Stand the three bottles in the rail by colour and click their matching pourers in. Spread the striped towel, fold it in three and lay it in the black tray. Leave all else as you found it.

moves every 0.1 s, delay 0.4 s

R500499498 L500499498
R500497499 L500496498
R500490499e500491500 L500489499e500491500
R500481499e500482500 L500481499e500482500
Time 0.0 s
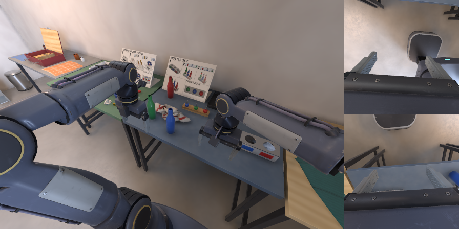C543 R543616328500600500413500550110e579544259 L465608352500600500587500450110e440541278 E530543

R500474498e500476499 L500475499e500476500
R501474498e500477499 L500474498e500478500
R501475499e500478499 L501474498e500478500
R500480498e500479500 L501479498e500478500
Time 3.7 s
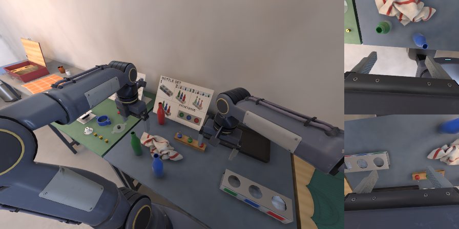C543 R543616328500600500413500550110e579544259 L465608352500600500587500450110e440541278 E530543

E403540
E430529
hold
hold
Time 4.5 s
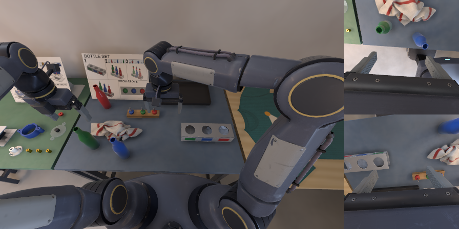C555 R493613337500600500400500501110e557541295 L412605321500600500600500499110e426538244 E501555

R516500500500495500460 L498502508501500500460
R532501501500490500460 L495505517501500500460
R548502502500486500460 L492508526502500500460
R554503501500484500500 L490510529503500500460
R557503501500482500500 L489510531503500500472
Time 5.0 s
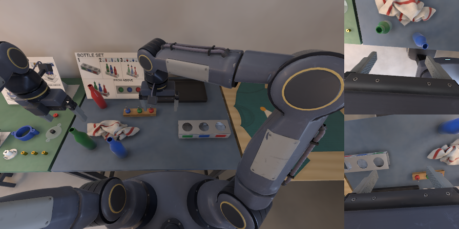C555 R491613337500600500400500499110e556540296 L411605319500600500600500501110e426538243 E500555

R558502501500482500460 L489510532503500501500
R558502502500482500461 L489510532503500501500
R559503502500482499500 L489511532503500500500
R557503502500482499500 L489510531503500500500
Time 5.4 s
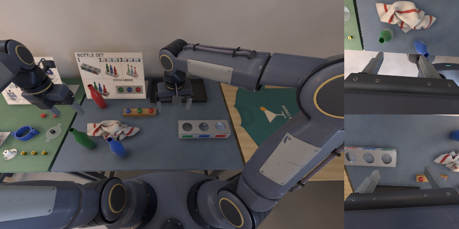C555 R508614338500600500402500481095e567539290 L407608328501600502600499500073e425537252 E500555

R557503502500482499500 L489510532503500500500
R557502501500482500500 L489509532504500501500
R558502501500482500500 L489510532
R558503502500482500500 L488510532503499500500
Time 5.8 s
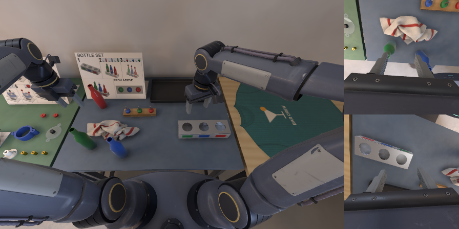C555 R531616340500600500410500457068e578538279 L402613342500600506600500501060e423538265 E500555

R558503502500482499500 L488511532503499500500
R557503502501482499500 L489510532504500500500
R557503502501481499500 L489510532
R557503502500482500500 L489510531503500500500
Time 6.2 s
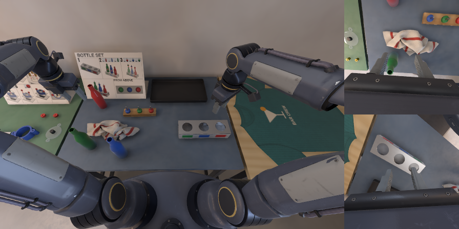C555 R555617341499600500424499435041e582538270 L397617356500600509600500500060e421541277 E500555

R558503502500482500500 L489510532503500501500
R558503502500482499500 L488510532504500501500
R557503502500481499500 L488510532504500500500
R558503502500481499500 L488510532
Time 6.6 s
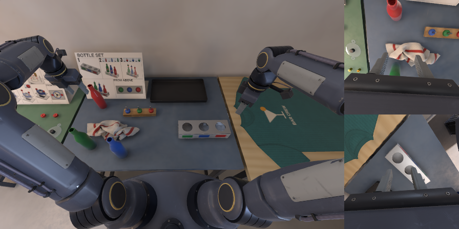C555 R578619342500600500443500418041e584538267 L392622369500599513600500501060e419546290 E500555

R557503502501482500500 L489510531503500500500
R558503501501482500500 L489510532503500501500
R556503501500482499500 L489509531503499501500
R546502501500485499500 L490508526503499500500
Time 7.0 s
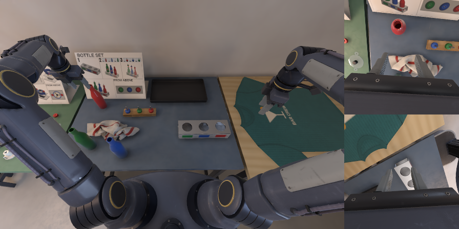C555 R602620344500600500466500406041e586539270 L387626383500599517600500501060e416554301 E500555

R537501501500488499500 L492507520503500500500
R520500500 L496503510
R507500499
hold
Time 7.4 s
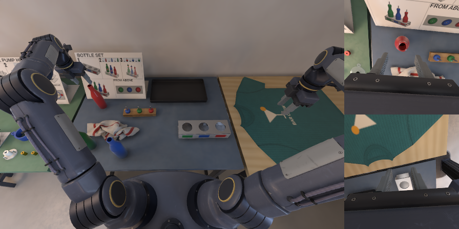C555 R625621345500600500490500400041e590543277 L383630396500598520600500501060e414565312 E500555

R499499499500500500500
R500499499
hold
hold
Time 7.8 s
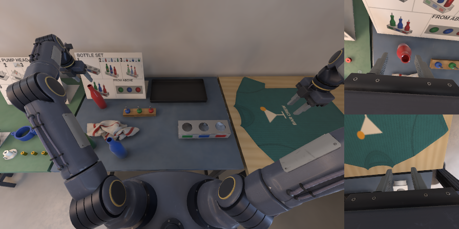C555 R635622345500600500501500400041e594546280 L380632401500597522600500501060e413571317 E500555

hold
R499499498
L499498498
hold
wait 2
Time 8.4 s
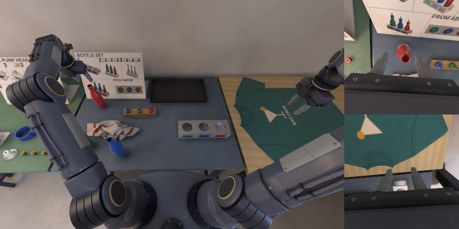C555 R635622345500600500501500400041e594546281 L380632401499597523600500501060e413570317 E500555

L506513497
L511527495
L510534495
L505530497
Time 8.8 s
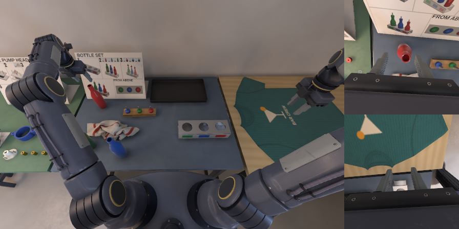C555 R635622345500600500501500400041e594545280 L380632401499597523600500501060e413570317 E500555

L501518498
L500507499
hold
L500499499500500500460
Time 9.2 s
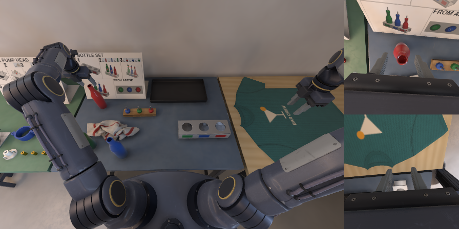C555 R635622345500600500501500400041e594545280 L383641400499597523600500501060e413569316 E500555

L500499499500500500460
L500499499500500500460
L500499499500500500460
L500499498500500500460
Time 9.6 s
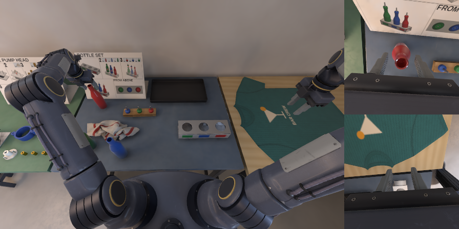C555 R635622345500600500501500400041e594545280 L384646400499597523600500501060e413570316 E500555

hold
hold
hold
L500484499
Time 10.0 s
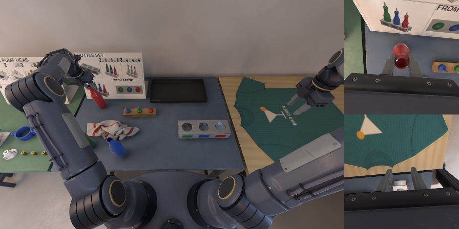C555 R635622345500600500501500400041e594545280 L384646400499597522600500501027e413570316 E500555

L500467499
L501450499
L506447497
L522455494
L539471489
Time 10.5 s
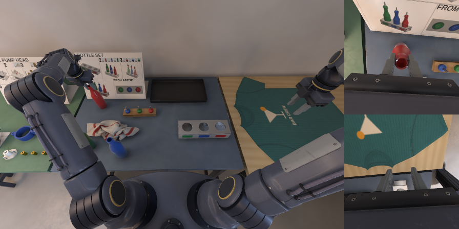C555 R635622345500600500501500400041e594545280 L384645400500598522600500501027e413570316 E500555

L552485485
L556490484
L555494484
L556495484
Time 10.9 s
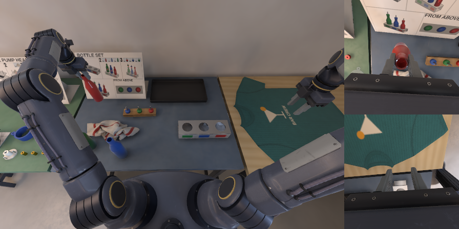C555 R635622345500600500501500400041e594545280 L387625399499597522600500501027e417563313 E500555

L556496483
L556496483
L556497483
L556499484
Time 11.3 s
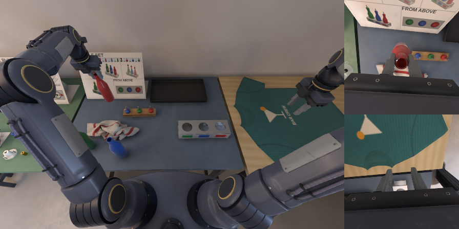C555 R635622345500600500501500400041e594545280 L409621394499597523600501501027e425551304 E500555

L555500484
L557501484
L555500484
L556501484
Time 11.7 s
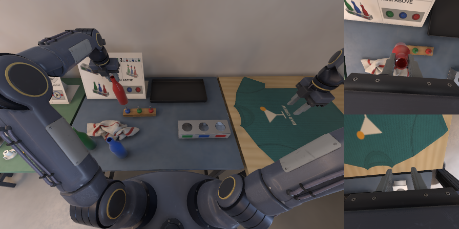C555 R635622345500600500501500400041e594545280 L432620387499597523600501501027e431545297 E500555

L555501483
L556501483
L555500484
L555500484
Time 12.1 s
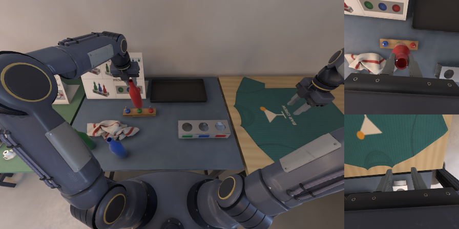C555 R635622345500600500501500400041e594545280 L455621381499597522600501501027e438542295 E500555

L554501484
L556501483
L555501484
L556500484
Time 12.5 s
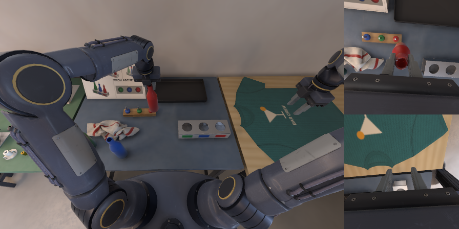C555 R635622345500600500501500400041e593545280 L476622376499597522600501501027e446541295 E500555

L556500484
L554501483
L555501483
L555501484
